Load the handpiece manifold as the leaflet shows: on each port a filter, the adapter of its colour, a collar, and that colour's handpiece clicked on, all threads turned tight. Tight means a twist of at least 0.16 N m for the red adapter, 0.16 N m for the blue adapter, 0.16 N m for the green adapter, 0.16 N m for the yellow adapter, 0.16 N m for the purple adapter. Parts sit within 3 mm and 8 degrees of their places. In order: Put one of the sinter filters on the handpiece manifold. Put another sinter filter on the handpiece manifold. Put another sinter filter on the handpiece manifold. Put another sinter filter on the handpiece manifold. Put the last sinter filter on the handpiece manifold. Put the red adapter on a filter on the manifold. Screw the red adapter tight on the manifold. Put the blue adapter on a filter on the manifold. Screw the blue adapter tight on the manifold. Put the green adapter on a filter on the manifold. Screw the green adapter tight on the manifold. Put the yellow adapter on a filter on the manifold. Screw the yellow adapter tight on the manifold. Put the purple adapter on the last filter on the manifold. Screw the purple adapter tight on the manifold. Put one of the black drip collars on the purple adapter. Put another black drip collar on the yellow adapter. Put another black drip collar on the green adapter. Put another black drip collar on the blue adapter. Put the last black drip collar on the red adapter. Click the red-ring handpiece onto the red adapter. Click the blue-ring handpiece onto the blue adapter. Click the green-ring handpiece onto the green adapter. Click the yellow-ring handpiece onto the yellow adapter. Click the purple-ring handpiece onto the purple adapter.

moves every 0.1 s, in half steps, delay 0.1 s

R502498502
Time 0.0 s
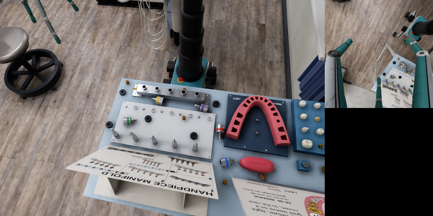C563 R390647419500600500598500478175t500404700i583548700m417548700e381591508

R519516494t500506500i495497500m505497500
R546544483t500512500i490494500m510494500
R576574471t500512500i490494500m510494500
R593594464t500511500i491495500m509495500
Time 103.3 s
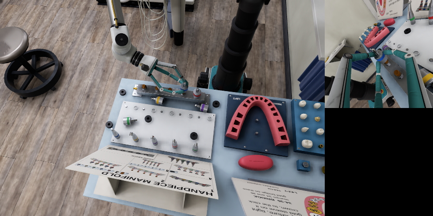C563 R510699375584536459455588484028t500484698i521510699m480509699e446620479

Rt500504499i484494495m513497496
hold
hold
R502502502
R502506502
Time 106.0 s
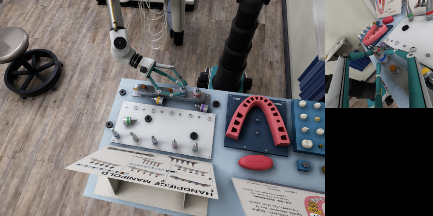C563 R508703375584536459455588484042t500475699i525513699m474513699e447621480

R485454527449472542500i499500500m501500500
R496466513430456558500t500499501
R505476503421448566500
R509482496418440569500
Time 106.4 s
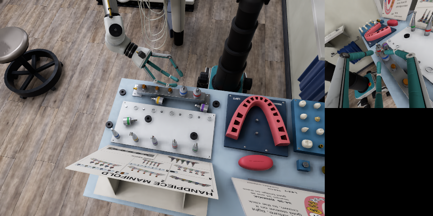C563 R503695381581544461442569457039t500474699i523513699m477513699e444608483

R511488494418438569500
R511488492419432567500
R513490491423430566500
R513490491427424565500
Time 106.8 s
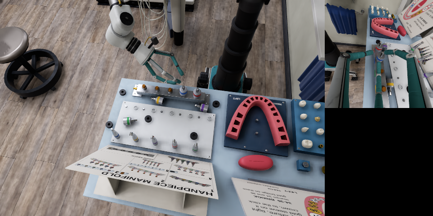C563 R504694380574557465450512414039t500474700i523513699m477513699e443603483

R513492493429422565500
R513492491433418562500
R513492491434414560500
R513492491438410559500
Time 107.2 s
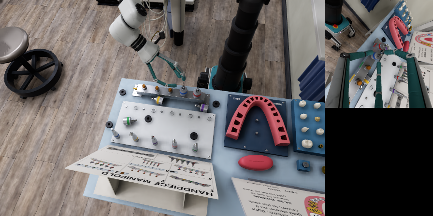C563 R505694379564570469501460409039t500474700i523513699m477513699e443603483

R515492491442408556500
R515494491446406555500
R515496493449402555500
R513496491453398552500
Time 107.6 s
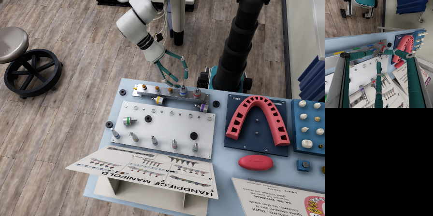C563 R506694378553581475562443446039t500474700i523513699m477513699e444609481

R513496491457396551500
R513496491461394548500
R515496493464392546500
R515498493468390545500
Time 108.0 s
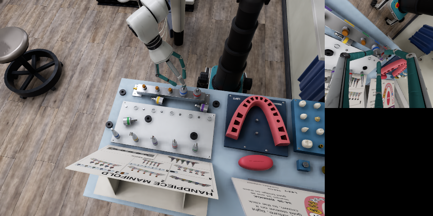C563 R506694377540590481591461512039t500474700i523513699m477513699e446619476

R515500491472388542500
R515500491475384541500
R515502491481382538500
R515502493487382537500
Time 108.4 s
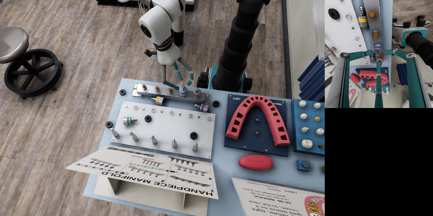C563 R508694375527596487567491574039t500474700i523513699m477513699e448627467

R513504491490382534500
R513504491494380532500
R513506491497382529500
R513516493501396526500
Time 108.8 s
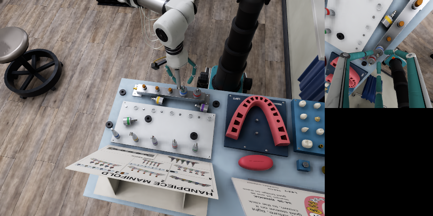C563 R508696374512599495500505600039t500474700i523513699m477513699e452632455

R511524496504416520500
R508520498504446511500
hold
hold
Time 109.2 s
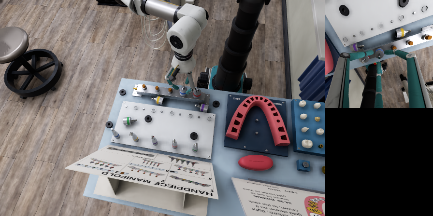C563 R509699373501600500448500585039t500474700i523513699m477513699e455635447

R502498502
hold
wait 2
R502506502
R502516502
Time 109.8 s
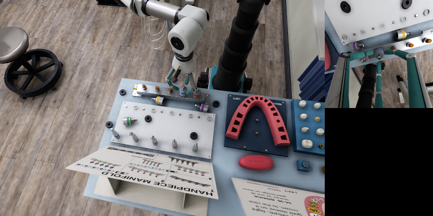C563 R509700373500600500445500584039t500474700i523513699m477513699e455635446

R502524502
R502524502498502502500t500504499i498499500m502499500
R503516504t500506499i496498500m504498500
Rt500505500
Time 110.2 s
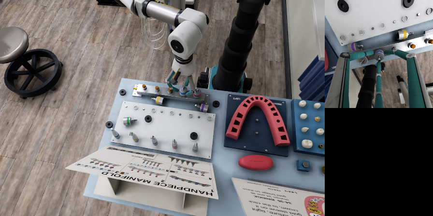C563 R509703373500600500445500584038t500475700i522513699m478513699e455636447

R502500502500502500500t500504500i496498500m504498500
Rt500504500i496498500m504498500
Rt500501500i496498500m500499500
Rt500503499i496498499m505497498
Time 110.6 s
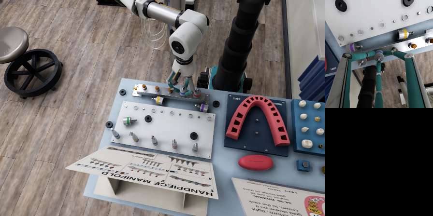C563 R509705373500600500446500584029t500480699i518511699m481511700e456636447

Rt500509497i488493496m513492495
Rt500512496i486492494m516491494
Ri486492495m515491495
R502496502500508500500
R502496502500548500500t500510497
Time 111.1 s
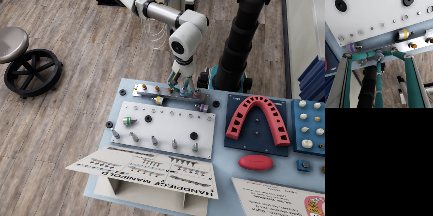C563 R509705373500600500447500585026t500482699i517510699m482511699e456636447

R502496500500594500500
R502496500500628500500
R500496502500640500500
R500496502498642500500
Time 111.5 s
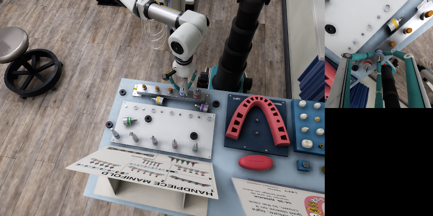C563 R509705373500600500500500600026t500482699i518510699m482511699e457639448

R500498502500642500500t500511497i484492495m515490495e519536515
R502498502500640500500t500513496i482491494m517488494
R502498502500642500500t500514496i480490493m519487493e512520508
R502496502500642502500t500510497i485493495m513490495e503508507
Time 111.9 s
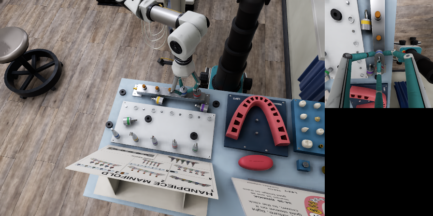C563 R509705373501600500576500565026t500482699i518510699m483511699e460645450

R502496502500642500500t500511497i483492494m515489495e496494503
R502498502500642500500t500513496i481491493m517488493e499502506
R502496502500642500500t500510497i485493495m513491495e495496505
R503496504500642500500t500511496i483492493m515490494e501504506
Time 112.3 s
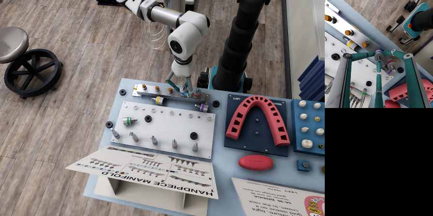C563 R509705374500600500600500495026t500482699i518510699m483510699e461646450

R502496502500642500500t500510497i485493495m513491495e497496505
R504498501500642500500t500511497i482492494m515490495e497496505
R504496501500642500500t500510497i485493495m513491495e494494503
R504496501500642500500t500511497i484493495m514490495e497498505
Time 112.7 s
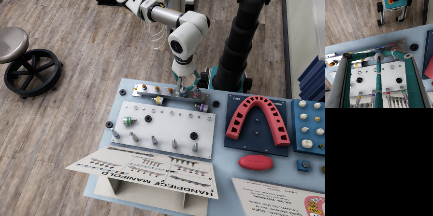C563 R509705374500600500551500414026t500481699i517510699m483510699e461647450

R504496501500642500500e499500504
R504498501500642500500e494494503
R504498501500642500500m515491495e499500504
R502496502500640500500e495496505
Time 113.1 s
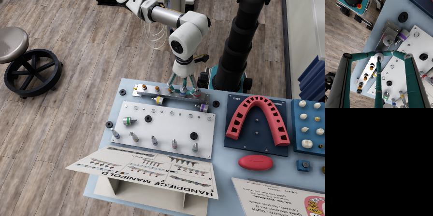C563 R509705374500600500468500405026t500481699i517510699m482510699e461647450

R504496501500640500500t500513496i483491494m517490494e499502506
R502496500498642500500t500510497i486493495m514491495e494494503
R504498499498642500500
R502496500500642500500t500511497i484493495m515490495e512520508
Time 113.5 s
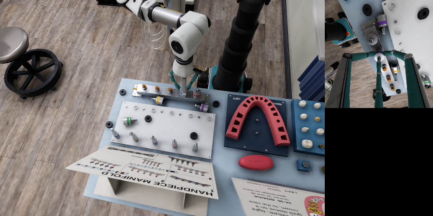C563 R509705374500600500407500463026t500481699i517510699m482510699e462647450

R502498500500636500500t500509498i487494496m512493496
R502498500500602500500t500503499i496498499m504497499
R504496501500560500500t500499500i501500500m500501500
R502492502500512500500t500498500i502500500m499500500
